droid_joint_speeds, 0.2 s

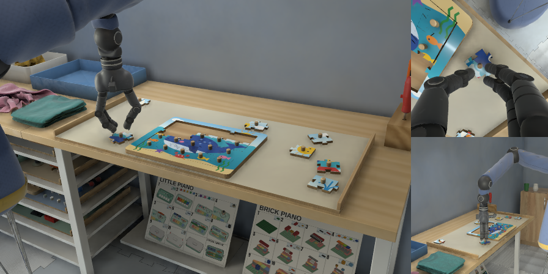R joints 105 9 -111 115 -67 5 59, 586 101 58, 0 0 -100, -71 70 0, 18, tips 0 -21 177, 15 20 178, -15 19 178. Torso joints 604. Camera -133 -890 570, 67 60 -43, 65 -76 -4

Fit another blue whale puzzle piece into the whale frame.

[-0.04, 0.00, -0.02, -0.01, 0.01, -0.04, -0.01, 0.94, 0.000, 0.026, 0.000, 0.000, -0.022, 0.000, 0.000, -0.023, -0.001, 0.000]
